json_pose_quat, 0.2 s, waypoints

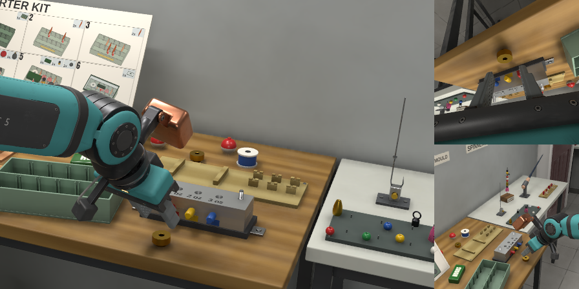R 512 25 59, 58 6 -81, -10 99 0, 43. Camera -189 -631 581, 73 57 -39, 64 -77 6
{"arm": {"position": [0.512, 0.025, 0.059], "rotation": [0.306, -0.049, 0.951, 0.018], "gripper": 0.043}}

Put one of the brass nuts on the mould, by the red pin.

{"arm": {"position": [0.510, 0.025, 0.051], "rotation": [0.309, -0.061, 0.949, 0.020]}}
